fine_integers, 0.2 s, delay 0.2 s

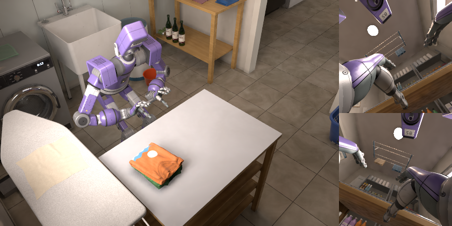R 394 -70 816, 95 30 -3, 3 1 100, 96, tips 15 -12 123, 21 106 124, 4 107 126, -13 107 121. L 393 83 817, 100 -4 -2, -2 -1 -100, 96, tips 15 12 123, 21 -103 125, 4 -106 125, -13 -106 121. Base. Camera 1569 -947 2102, -55 49 -67, 69 73 -3
39393,-6989,81580,10674,14568,14194,9600,1494,-1207,12305,2131,10556,12410,353,10652,12559,-1257,10663,12145,39316,8333,81663,-12125,12494,-12300,9600,1477,1222,12295,2115,-10331,12502,417,-10598,12538,-1266,-10641,12115,0,0,0

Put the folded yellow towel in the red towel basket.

39476,-6998,85389,10680,14563,14189,9600,1506,-1184,12335,2121,10586,12475,359,10597,12553,-1263,10680,12141,39361,8323,85518,-12127,12495,-12297,9587,1481,1194,12347,2120,-10558,12435,422,-10616,12536,-1260,-10659,12111,5,5,0
